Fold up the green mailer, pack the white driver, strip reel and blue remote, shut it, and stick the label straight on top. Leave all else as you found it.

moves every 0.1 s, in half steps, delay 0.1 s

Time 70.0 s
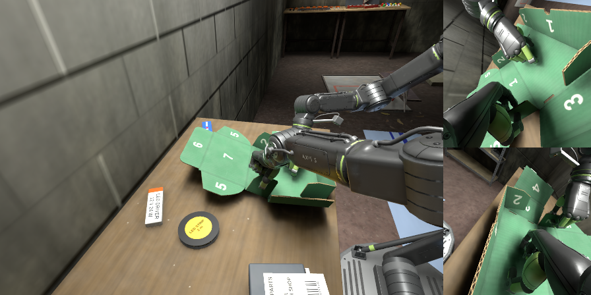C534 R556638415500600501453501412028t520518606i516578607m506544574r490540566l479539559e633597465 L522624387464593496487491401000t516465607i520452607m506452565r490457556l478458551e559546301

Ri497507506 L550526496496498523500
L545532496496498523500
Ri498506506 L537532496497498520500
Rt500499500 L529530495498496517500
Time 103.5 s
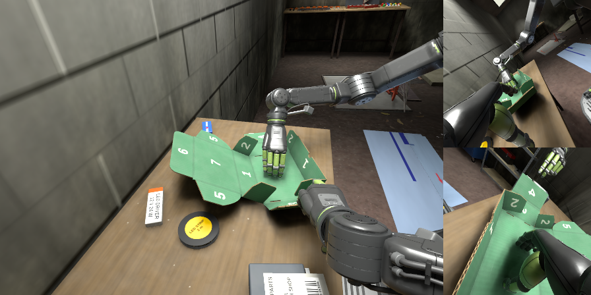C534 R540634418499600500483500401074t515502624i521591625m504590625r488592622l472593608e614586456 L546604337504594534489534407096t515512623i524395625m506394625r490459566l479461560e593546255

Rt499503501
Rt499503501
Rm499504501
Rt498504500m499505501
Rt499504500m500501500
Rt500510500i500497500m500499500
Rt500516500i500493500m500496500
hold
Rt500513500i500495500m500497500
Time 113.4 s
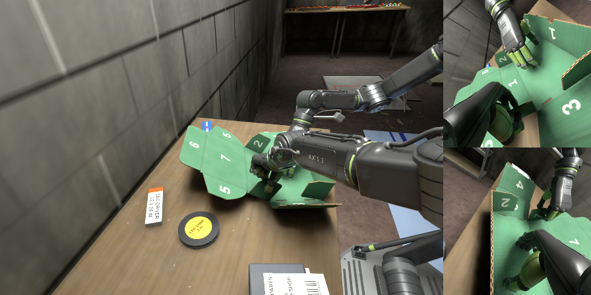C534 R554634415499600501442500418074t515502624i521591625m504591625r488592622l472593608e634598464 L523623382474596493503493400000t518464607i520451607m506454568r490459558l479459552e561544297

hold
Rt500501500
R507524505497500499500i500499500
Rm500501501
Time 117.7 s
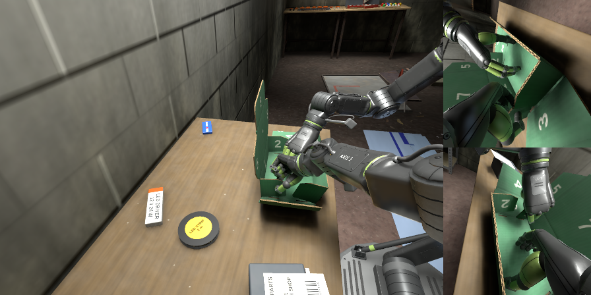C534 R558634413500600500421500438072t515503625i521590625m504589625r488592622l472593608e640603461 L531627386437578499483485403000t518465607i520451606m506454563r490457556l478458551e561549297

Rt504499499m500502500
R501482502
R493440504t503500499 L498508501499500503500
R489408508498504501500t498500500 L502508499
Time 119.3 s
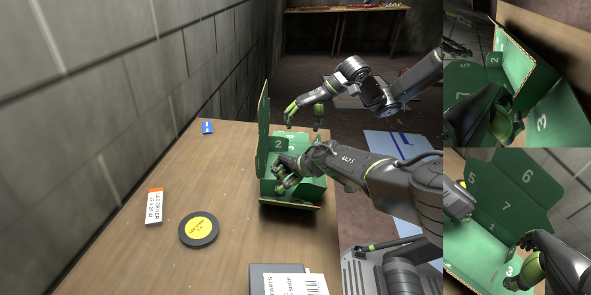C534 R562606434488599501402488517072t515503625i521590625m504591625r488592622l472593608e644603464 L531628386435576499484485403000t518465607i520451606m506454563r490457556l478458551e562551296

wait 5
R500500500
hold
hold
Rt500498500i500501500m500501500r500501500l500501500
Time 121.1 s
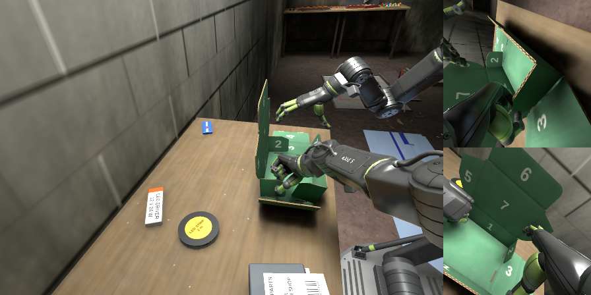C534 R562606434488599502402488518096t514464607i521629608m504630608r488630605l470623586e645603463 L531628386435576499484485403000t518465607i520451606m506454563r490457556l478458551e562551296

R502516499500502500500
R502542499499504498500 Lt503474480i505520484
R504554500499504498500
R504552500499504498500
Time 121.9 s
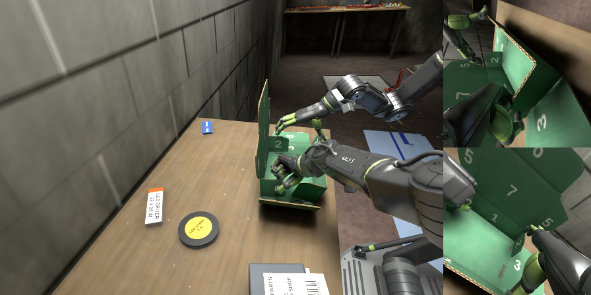C534 R562620434490599502403490521096t515464606i521630607m504631608r488631604l470623586e652606461 L531628386435576499484485403000t518465607i520451607m506454563r490457556l478458551e562551296

hold
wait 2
R501504502
R501510502
R503512501
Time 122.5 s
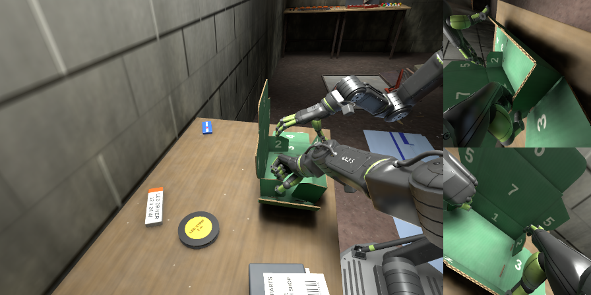C534 R562621434490599502403489521096t515464606i521630607m504631608r488631604l470623586e652607461 L531628386435576499484485403000t518465607i520451607m506454563r490457556l478458551e562551296

R502512499
R500514500
R501516502
R501516502
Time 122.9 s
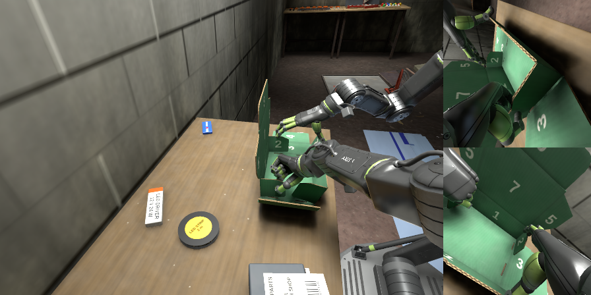C534 R563622434490599502403490521096t516463606i521630607m504631608r488631604l470623586e653607461 L531628386435576499484485403000t518465607i520451607m506454563r490457556l478458551e562551296

Rt499501501
hold
Rm500499501
R496512502501502502500i500494506m500493506r500494505l502494507
R496512502502502499500i500488510m500487510r500488510l502490510
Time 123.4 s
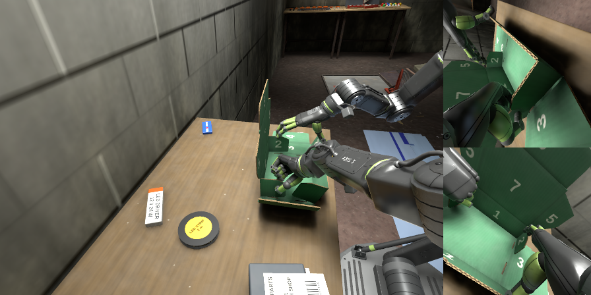C534 R563623434491600501403491521096t516463606i521630607m504632607r488631604l470623586e653607461 L531628386435576499484485403000t518464607i520451607m506454562r490457556l478458551e562551296

R496510502501500497500i500487510m500487510l501495506
R498512501i500493505m500486510l500496504
R496512502499500494500t500501501i500499500m501495503r500497503l499500500
R495512503t500505504i500499500m501497500l500499500
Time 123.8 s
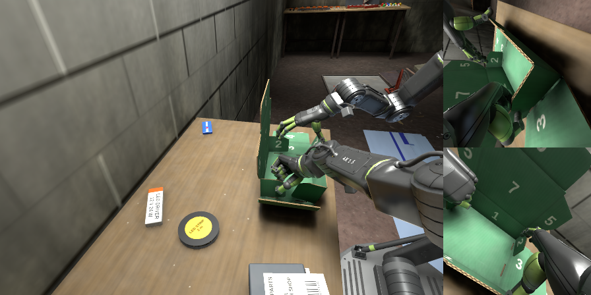C534 R562622435489599503403489522096t515464606i521618617m503627613r488619614l472615594e653607461 L532628386435576499484485403000t518464607i520451607m506454562r490457556l478458551e562551296

R495512503t500506505i500497501m501497500r500498502l500499501
R495510503497500495500m500497501r500498501
R494508501498500496500t500505503
R494506501
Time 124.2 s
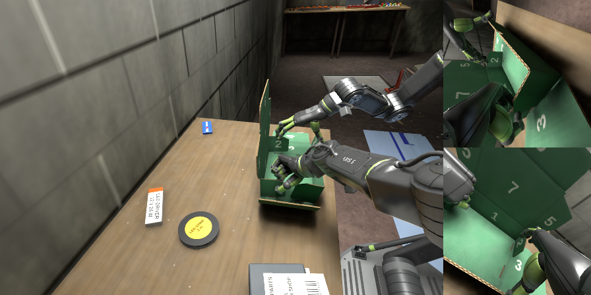C534 R561621435490599502403490522096t515467609i521616617m504624613r488617616l471614595e652607461 L531628386435576499484485403000t518464607i520451607m506454562r490457556l478458551e562551296

R492504502
R492504502499500498500
R494504501500500500500
R496502502
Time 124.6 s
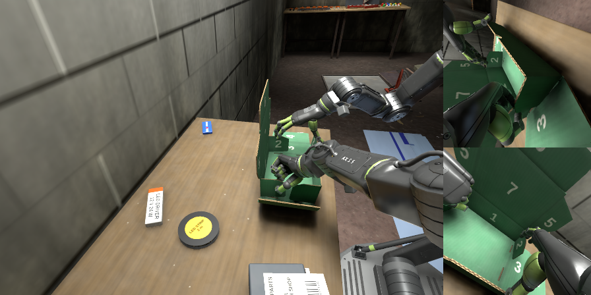C534 R560621435490600502403490522096t515468610i521615618m504622614r488616616l472613596e650606461 L531628386435576499484485403000t518464607i520451607m506454562r490457556l478458551e562551296

hold
R498502501
hold
Lt502474479
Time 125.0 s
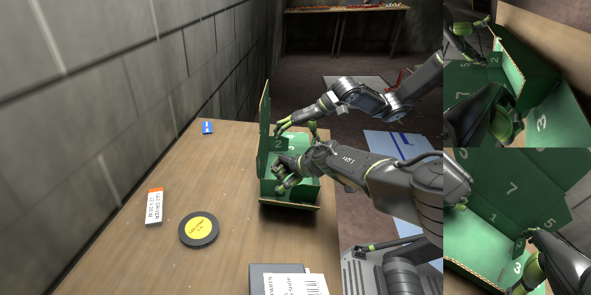C534 R559621435490600502403490522096t515468610i521615618m504622614r488616616l472613596e650606461 L531628386435576499484485403000t518464607i520451607m506454562r490457556l478458551e562551296

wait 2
Ri500501500r499501499l500501499
Rt500500501i500505497m500502499r499505496l500505496
Rt500499500i500510494m500504498r500508494l500505495
Rt500498499i500510493m500505497r500509493l499509491
Rr500507494
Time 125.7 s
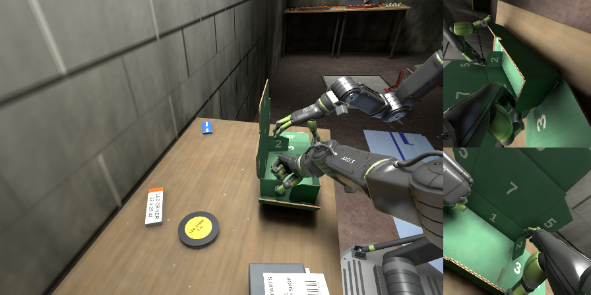C534 R559621435491600502403490522096t515467610i521622614m504625613r487622612l472615594e650606461 L531628386435576499484485402000t518464607i520451607m506454562r490457556l478458551e562551296

Rl498506494
R500500500l499503496
R498500501
R496500502
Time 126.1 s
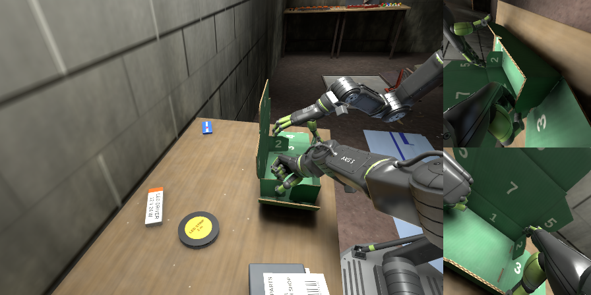C534 R559621435491600502403491522096t515466609i521626610m504627611r487627607l471621588e650606461 L531628386435576499484485402000t518464607i520451607m506454562r490457556l478458551e562551296

R496498502
R496500502
R497500504t500502501
R497500504499500498500
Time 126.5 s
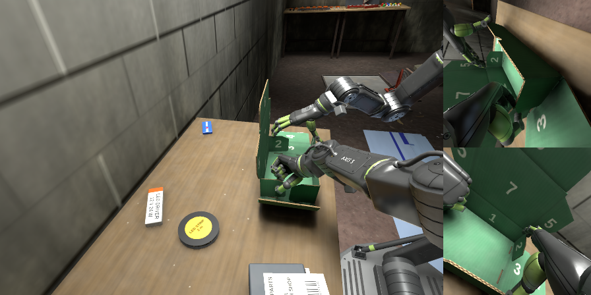C534 R558621436491600502403491522096t515465608i521627610m504627611r487628607l471620589e649606461 L531628386435576499484485402000t518464607i520451607m506454562r490457556l478458551e562551296

R498502501498500496500
R498504501500498496500
R498504501500498496500t499502501
R500506500499500494500
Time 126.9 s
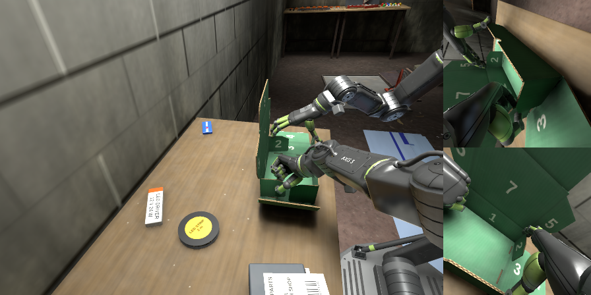C534 R558621436493600501403493522096t516466609i521627610m504628610r487628607l471620589e648606461 L531628386435576499484485402000t518464607i520451607m506454562r490457556l478458551e562551296

Rm501499501
Rt499502502
Rm501498502
hold
Rt500501501
Rm501497503
R501508502499498494500 Lt500485491i502511493
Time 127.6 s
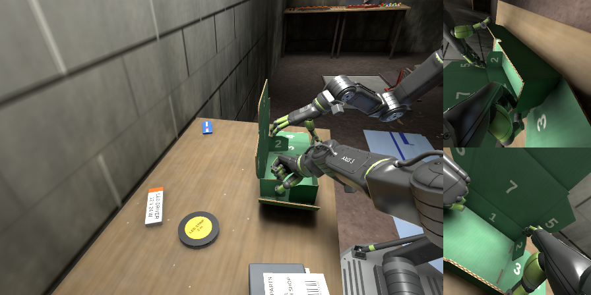C534 R558621436494600501403494522096t515467610i521627610m504628610r487628607l471620589e647606460 L531628386435576499484485402000t518464607i520451607m506454562r490457556l478458551e562551296

Rt500501500 L501506497t500501500i500501500
Lt500502500i500498501
R500510500498500492500m500496503 L500504500t500504500i499496501
L501502502500502500500t500509499i498486500m500501503r500501502l500501501
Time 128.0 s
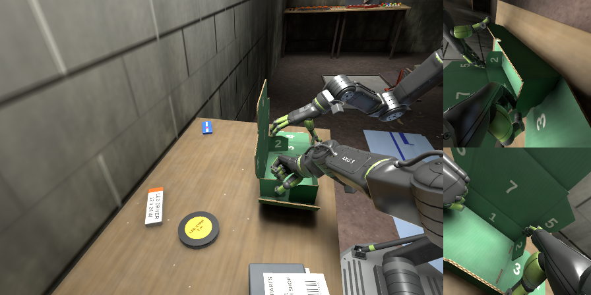C534 R558621436494600501403494522096t515467609i521627610m504629610r487628607l471620589e647605461 L531628385435576499484485403000t518466607i520450607m506454562r490457556l478458551e562551296

Lt499520499i497476500m500501504r500503503l501503503
Rm500492504 L507494501500500500500t497521499m500501507r500502506l500501504
Rm501490505 L516482500t498509499m500500507r500501504l501502504
Rm501489505 L523468501t499500500m500500506r500500503l500501506
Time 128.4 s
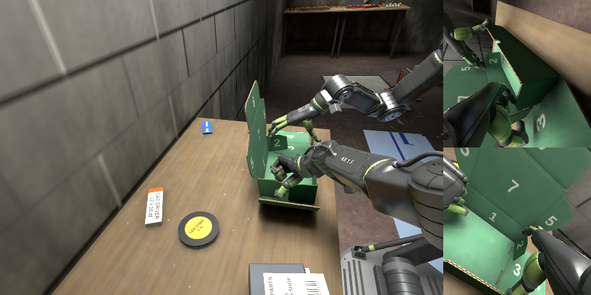C534 R557621436496600501403495522096t515467609i521627610m504632609r487628607l471620589e646605461 L532627386435576499483485403029t516485607i517427608m506456567r490460560l478460554e562551296

Rm501488506 L523456501t501496499m500501505r500500502
Rm501488506 L521444497501500497500r500500502
Rm500487506 L521434489504502491500t500499500r500500502
Rt500500501m500487506 L516438475507504480500m500500501r500500502l501500501
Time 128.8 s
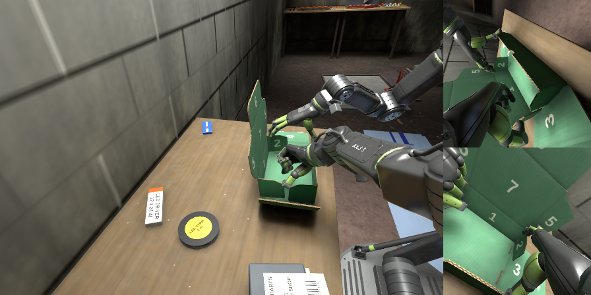C534 R557621436495600501403495522096t515467609i521627610m504631609r487628607l471621589e646605461 L537617385437577500483486403026t517482606i516425608m506457574r490460563l478461559e562546293

Rm500486506e497500499 L508450461511506469500r500500502e517416461
Rm500486506 L503460460511506466500r500500502e518404474
L498470467511504474500e515420490
Rm501487506 L495480473507502480500e513448491
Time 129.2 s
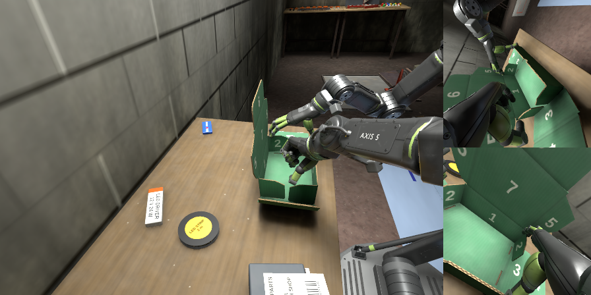C534 R557621436495600501403495522096t515466610i521627610m504628610r487628607l471621589e646605461 L539607377454589508476497403026t516482607i516425608m506457574r490460566l479461560e566529286

Rm501487506 L496484477507502483500e512480484
L498486480507502483500e514508472
L500486479507502483500e517532464
R508512498 L501482468510504472500e525560450
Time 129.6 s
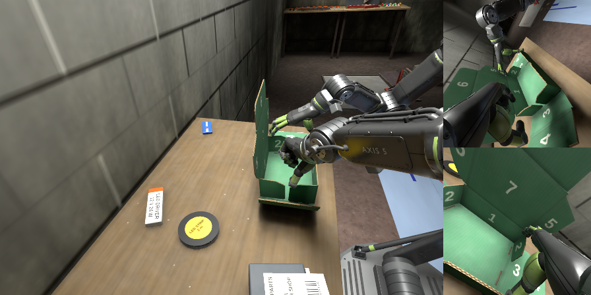C534 R557621436494600501403494522096t515466610i521627610m504627611r487628607l471621588e646605461 L538604372466593514475505403026t516482607i516425608m506457574r490460566l479461560e569524282

L498470451515506460500
Rt499501500m500489505 L498466442517508456500
L498466446518508458500
L498474462514506467500
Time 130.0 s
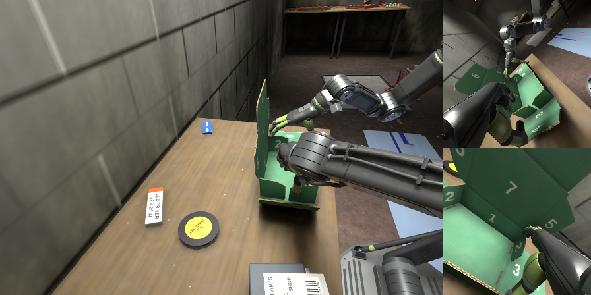C534 R557621436495600501403494522096t515466609i521627610m504626611r487628607l471621588e646605461 L538599362494597525475523406026t516482607i516425608m506457574r490460566l479461560e575535271

Rt500501500 L500484479507504480500
Rt501501500 L501492493502502492500
Rm501490505 L502496499
hold
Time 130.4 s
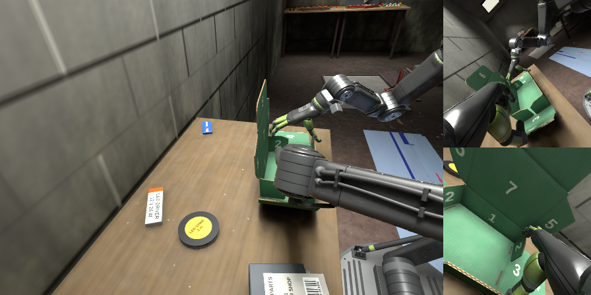C534 R557621436494600501403494522096t515467608i521627610m504626611r487628607l471621588e646605461 L538596358508595530476531408026t516482607i516425608m506457574r490460566l479461560e576538270

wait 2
Lt500500501i500498502m500500501
Rt501501501m501491504 Lt501505509i500491511m499499513
Lt502515516i501480517m499487534
Lt501525515i505474513m499457547
